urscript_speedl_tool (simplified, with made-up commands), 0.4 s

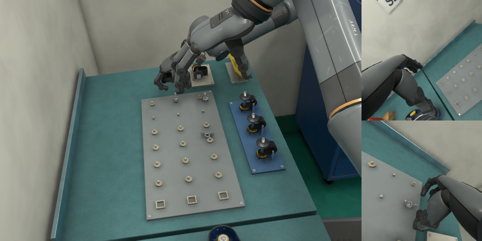R -82 715 963, 0 100 -2, -99 0 13, 22, tips 18 19 107, 26 72 109, 6 44 75, -13 40 67. L 26 385 551, 0 100 0, 100 0 -1, 96, tips 17 13 122, 29 -106 123, 6 -107 125, -18 -107 121. Camera 753, -6 66 75, 100 8 0

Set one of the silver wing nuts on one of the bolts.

right: speedl(in_tool([0.037, -0.008, 0.056, -0.02, -0.03, -0.01]), a=5)
right: rq_move(214)
right: set_thumb([0.000, 0.004, 0.000])
right: set_index([-0.001, -0.005, 0.000])
right: set_middle([0.000, 0.000, 0.000])
right: set_ring([0.000, 0.000, 0.000])
left: speedl(in_tool([0.000, 0.000, 0.000, 0.00, 0.00, 0.00]), a=5)
left: rq_move(0)
left: set_thumb([0.000, 0.000, 0.000])
left: set_index([0.000, 0.000, 0.000])
left: set_middle([0.000, 0.000, 0.000])
left: set_ring([0.000, 0.000, 0.000])
